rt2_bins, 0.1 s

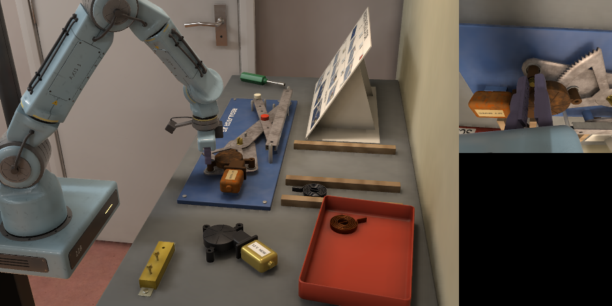R 428 253 52, 0 0 -100, -26 97 0, 9. Base. Camera 768 -1007 727, -19 87 -46, 98 20 -4

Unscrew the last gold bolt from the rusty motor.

0 128 127 128 128 128 172 254 128 128 128
